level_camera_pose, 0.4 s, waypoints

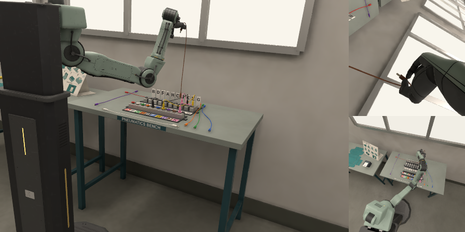R 49 -3 1778, 70 16 69, -69 -9 72, 0, tips 28 43 130, 25 67 128, 8 54 76, -13 52 67. Base. Camera 1400, 2 31 95, 100 -7 0
R512499694570516569431491572000t500500500i500500500m500500500r500500500 B500500500

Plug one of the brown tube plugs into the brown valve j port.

R510500679568515572429490570000t501520487i502488494
